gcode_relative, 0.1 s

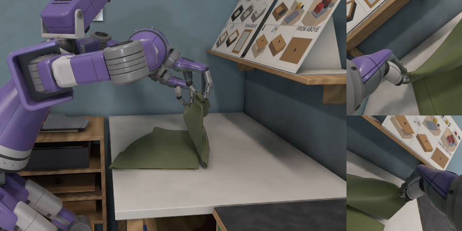R 539 -163 231, 29 -5 -96, 94 -15 29, 0, tips 16 36 125, 22 51 126, 5 51 127, -12 47 122. L 586 232 115, 29 -5 -96, -95 15 -29, 0, tips 15 -35 125, 21 -50 126, 2 -50 127, -12 -47 122. Base. Camera 213 -1443 463, 17 96 -22, 98 -18 1

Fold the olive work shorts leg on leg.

T1 G91 G1 X-0.5 Y3.1 Z0.0 A0.0 B0.0 C0.0 S0.5
T2 G91 G1 X0.4 Y2.6 Z-0.1
M100 (base) 0.0 -2.0 -0.1
